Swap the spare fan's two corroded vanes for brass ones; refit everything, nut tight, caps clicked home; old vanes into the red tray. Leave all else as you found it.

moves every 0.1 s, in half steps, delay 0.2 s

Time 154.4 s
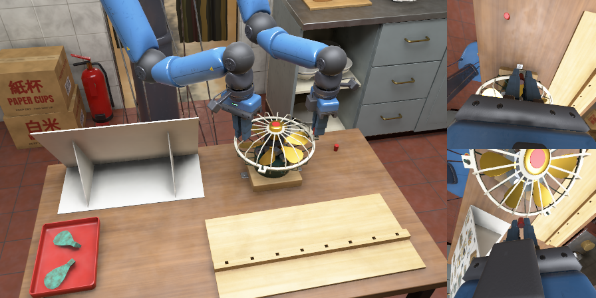C542 R513680453503600499585497447013e450647498 L564692478499600500517500401013e524644547

R535544454500472500500
R512540484498488499500
R498526499
R497508503498500499500
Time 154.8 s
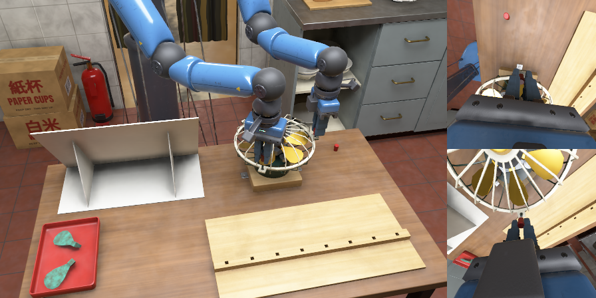C542 R521688442499600501594501466013e458639490 L564693478499600500517500401013e524644547

hold
hold
hold
hold
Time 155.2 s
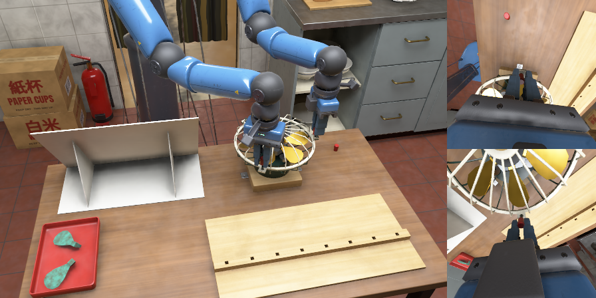C542 R521689442500600500594500466013e458640490 L564692478499600500517500401013e524644547

R500506500 L500506500
R500510500 L500512500
R500514500 L499514502
R500514500 L499516502
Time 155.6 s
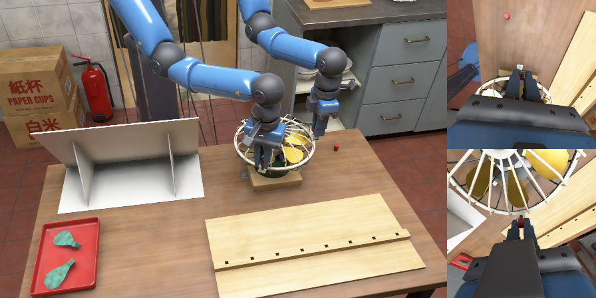C542 R521691442500600500594500466013e458639490 L564693478499600500517500401013e524643546

L499518502
R501504498 L499514502
L499504502
L499496502
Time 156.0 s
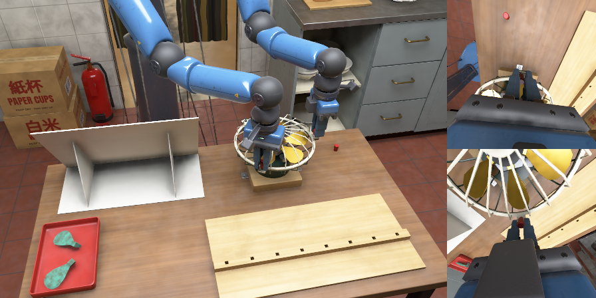C542 R521692442500600500594500466013e458640490 L564694478500600500517500401013e524643547

L499494502
L499492502
hold
hold
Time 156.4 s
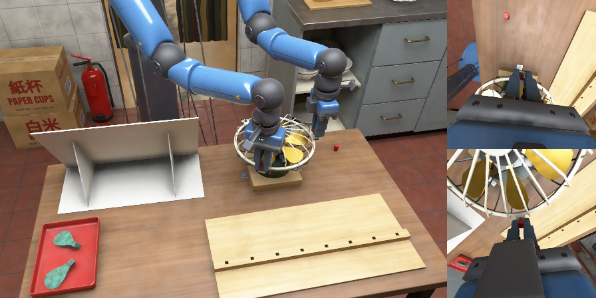C542 R521693442500600500594500466013e458640490 L564694478499600500517500401013e524644547

R499498502501500498500 L499492502502500501515
hold
hold
hold
hold
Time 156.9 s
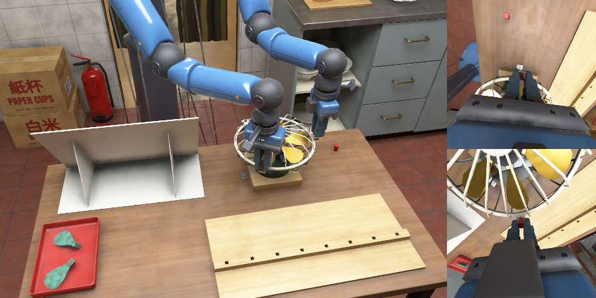C542 R521693442500600501594500466013e458640490 L564693478499600500517501401027e524643546

hold
R500504500 L501492498500500500504
R500510500 L500472500
R500514500 L509464511498506499500
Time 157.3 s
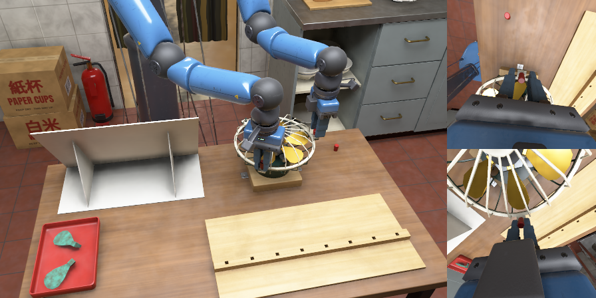C542 R521693442501600501594500466013e457640490 L564693478499600501517501401032e524643546

R500514500 L526470525497518495500
R500516500 L544498544498528490500
L563534558499536489500
R500510500 L569568561499536489500
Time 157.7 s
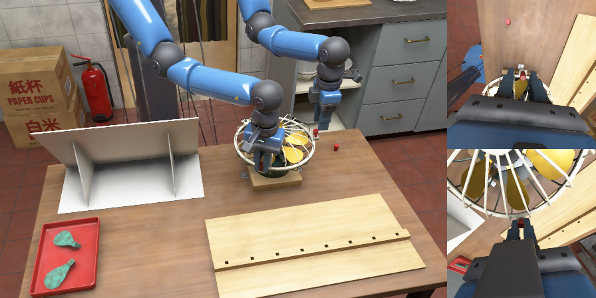C542 R521694442501600501594499466013e458639490 L567686482502600499508498400032e525645550

R500500500 L562588554501532490500
R500494500 L548598545501528490500
R500492500500500500500 L532602533499520492500
L517590520500514494500
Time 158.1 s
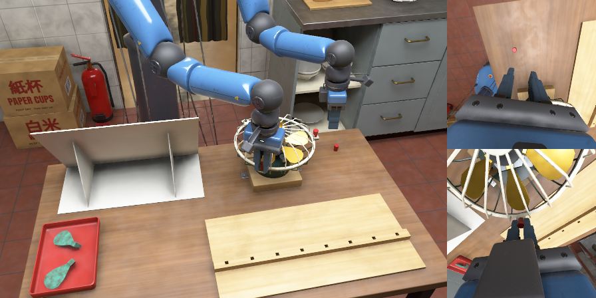C542 R521694442500600501594500466013e457640490 L581702495509600497482499402032e525649559

L508564509501508496500
L502536504
L499514502
L497502500498500499500
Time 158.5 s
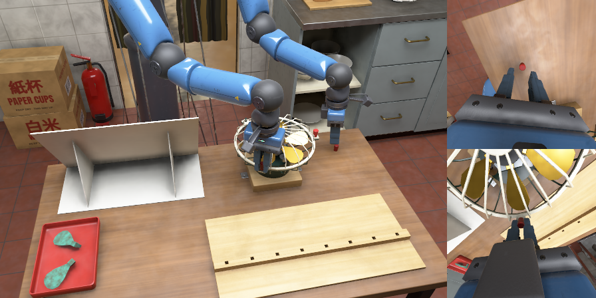C542 R521694442500600501594500466013e457640490 L585719499512599497473501404032e525650560

hold
hold
hold
R500492500500500500515 L501512498
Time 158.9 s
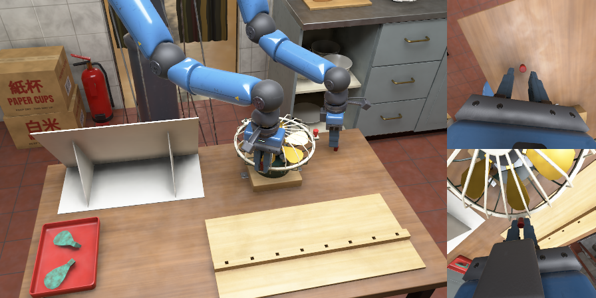C542 R521694442500600501594500466013e457640490 L585720499513599496472500404032e525650560

L503524497
L501526498
L502522501498500499468
L502512501
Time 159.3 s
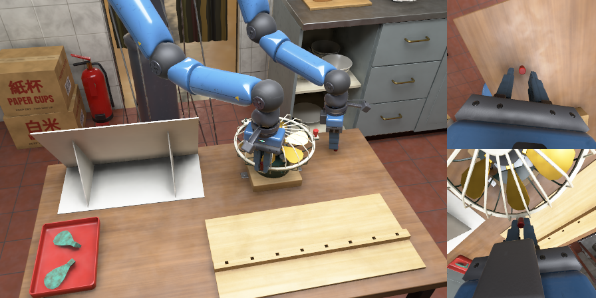C542 R521694442500600500594500466017e458639490 L585724498513599497473500404032e526649559

hold
hold
hold
hold
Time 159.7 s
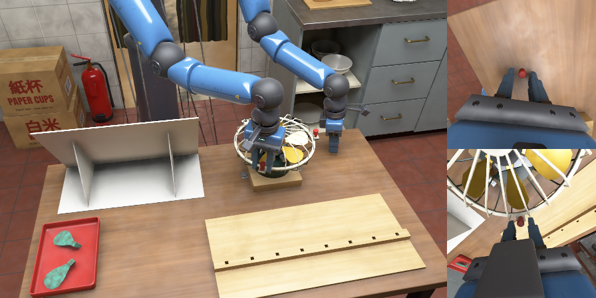C542 R521693442500600501594500466028e458639490 L586726498513599496473500404018e526649559

L499496502
L499480502
R499498502500500500532 L497458500500502500500
R499482502 L486428498500506500500
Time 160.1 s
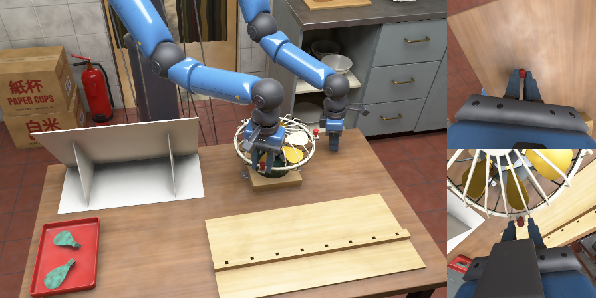C542 R521693442500600501594500466028e458639490 L586725498513599496473500404013e526649559

R500466497 L472402499502510501500
R499458477 L449394500502514501500
R495462451 L426398499502516501500
R491474420 L408410499502520501500
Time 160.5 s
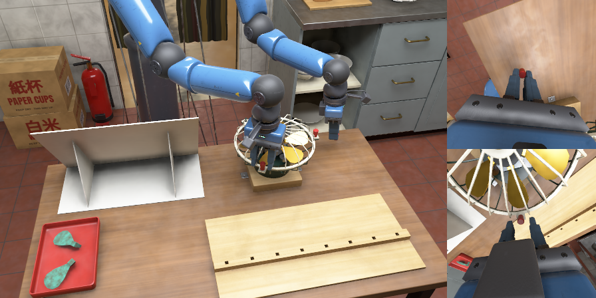C542 R521688441500600501594500466048e458638489 L581708498513599495467500406013e521652563

R489486397 L397422500502522501500
R490500393 L388436497502524501500
R492512400 L381446496502524501500
R494520431 L377456498496524499500
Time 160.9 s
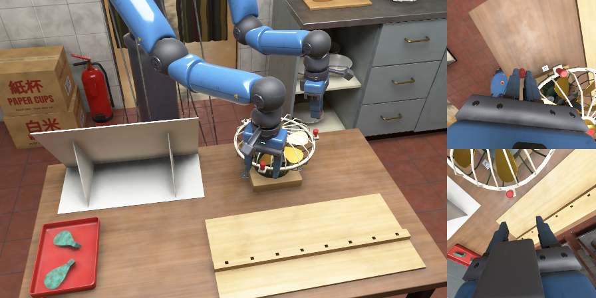C542 R519684422500600501594500466060e462626475 L560688498513599493453500412013e512655567

R495522463 L374466498490526499500
R498514487 L371482498492528501500
L372496500496528502500
L390522501504526501500
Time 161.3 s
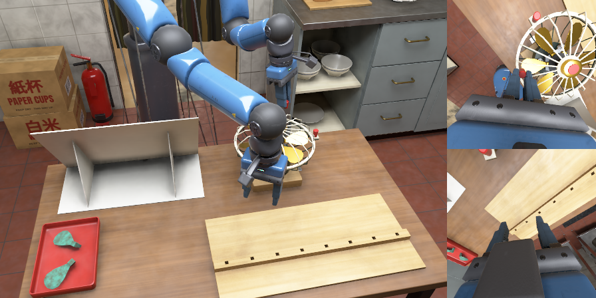C542 R518688409500600501594501466060e465615467 L533680497512598487437497422013e503658574

L414542501511522502500
R501502498 L450548499510514504500
L483540498
L497522500
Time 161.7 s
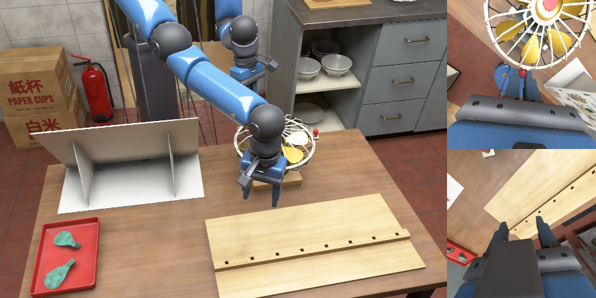C542 R518688409500600501594500466060e465615467 L512685498510599489424500435013e499659578

hold
hold
L499500502
hold
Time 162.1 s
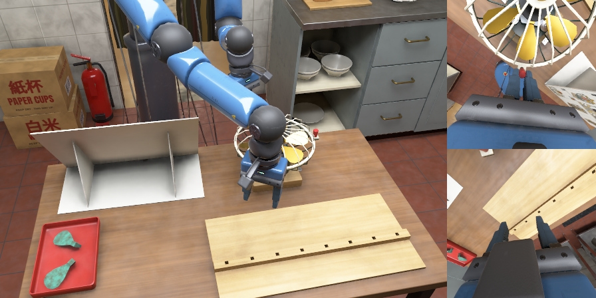C542 R518688409500600501594500466060e465615467 L511689498509599490424500436013e499659578

hold
hold
R501502498
R500500500
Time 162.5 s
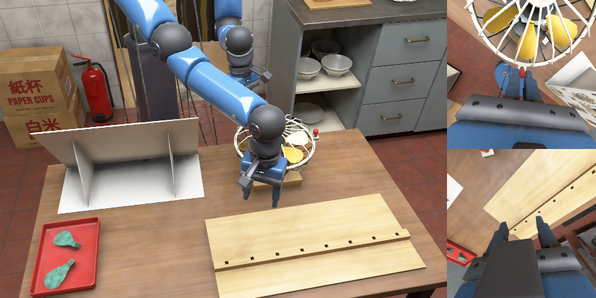C542 R518688409500600501594500466060e465615467 L511689498509599490424500436013e499659579

hold
hold
hold
L500506500
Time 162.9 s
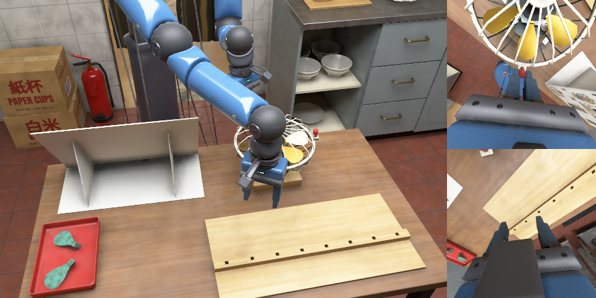C542 R518688409500600501594500466060e465615467 L511689498509599490424500436013e499659579

L500512500
R500500500 L500514500
L500512500
hold
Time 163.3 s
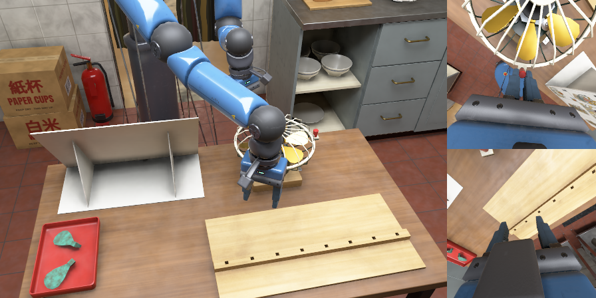C542 R518689409500600501594500466060e465615467 L511692498509599490424500436013e499659579

hold
L498500499
hold
L500500500
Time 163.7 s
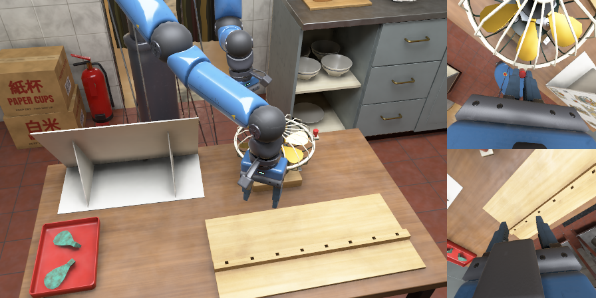C542 R518688409500600501594500466060e465615467 L511693498509599490424500436013e499659579

L500506500
L500512500
L500514500
L500516500
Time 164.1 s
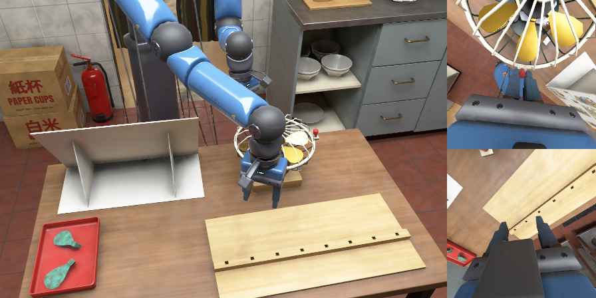C542 R518688409500600501594500466060e465615467 L511694498509599490424500436013e499659580

L500518500
L500516500
L500506500
L500496500
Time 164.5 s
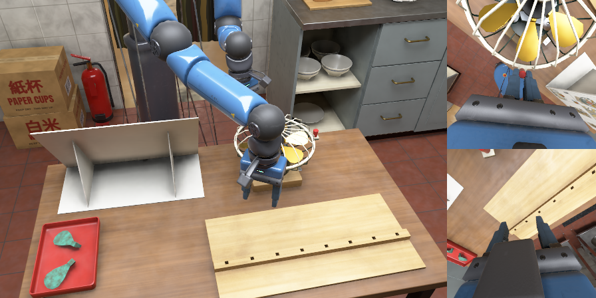C542 R518688409500600500594500466060e465615467 L511694498510599489424500435013e499659580

hold
L499494502
hold
hold
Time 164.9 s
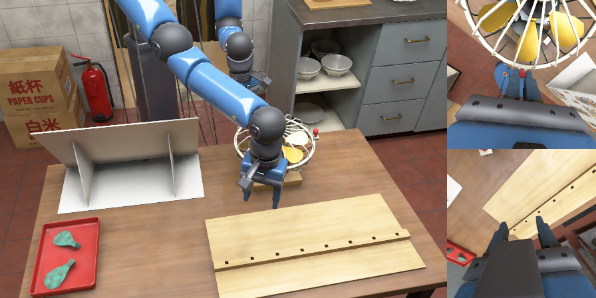C542 R518689409500600501594500466060e465615467 L511694498509599490424500436013e499659580

L500494500500500500515
hold
hold
hold
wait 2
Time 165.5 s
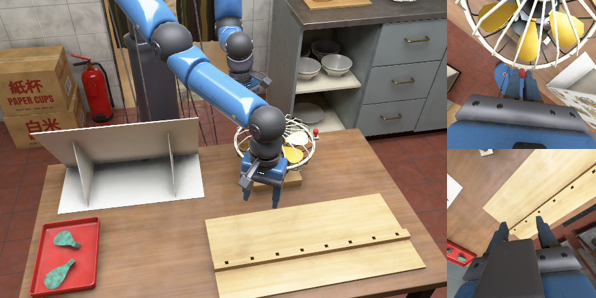C542 R518688409500600501594500466060e465615467 L511693497509599489424500435017e499659580

L499498502500500500532
L499482502
L503462505500498500500
L524454524496486502500
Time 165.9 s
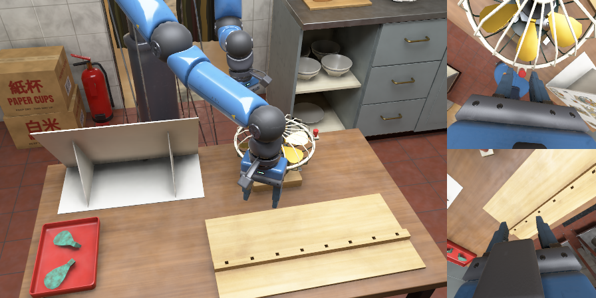C542 R518688409500600501594500466060e465615467 L511692498509599489424500435050e499659579

L546460548490472505500
L567476572492464506500
L582494588496460507500
L588510593500458506500
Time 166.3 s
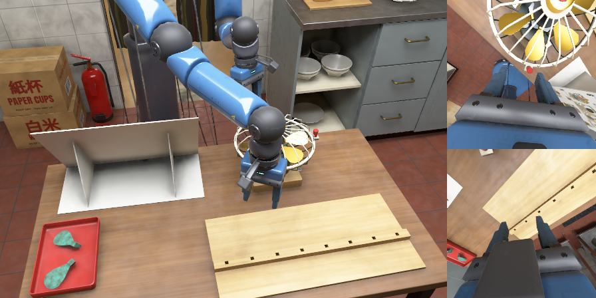C542 R518689409500600501594500466060e465615467 L518683505508599486434495425060e499659586

L587522592506458505500
L582536588512460508500
L572544582515462510500
L549546556513472509500
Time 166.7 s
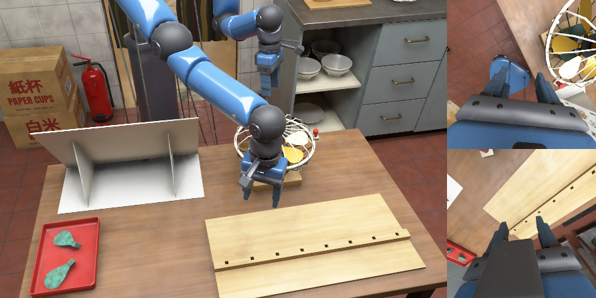C542 R518688409500600501594500466060e465615467 L537686525506599490461493408060e496659594

L526540531512482508500
L509524514
L502508504503498500500
hold
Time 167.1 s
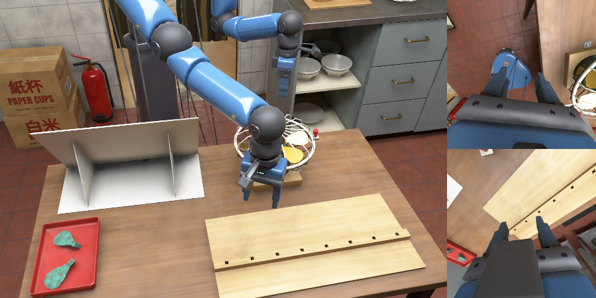C542 R518689409500600501594500466060e465615467 L546695536500600499479499402060e495660594

hold
hold
hold
hold
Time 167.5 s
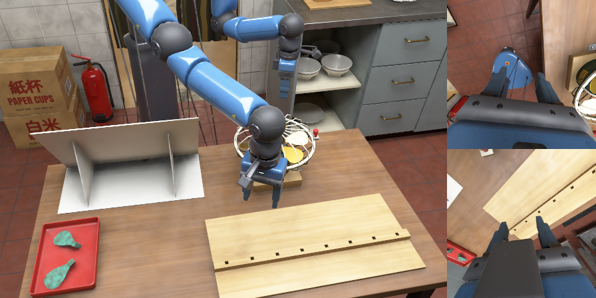C542 R518688409500600501594500466060e465615467 L546695536500600500479500402060e495660594

hold
hold
hold
hold
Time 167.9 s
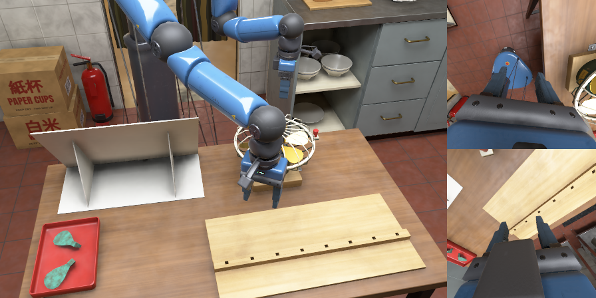C542 R518689409500600501594500466060e465615467 L546696536500600500479500402060e495660594

hold
hold
hold
hold
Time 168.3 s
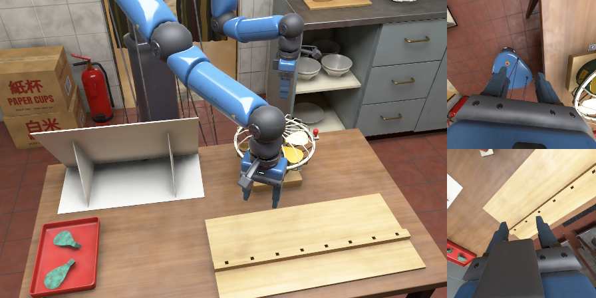C542 R518688409500600501594500466060e465615467 L546695536500600500479500402060e495660594

done
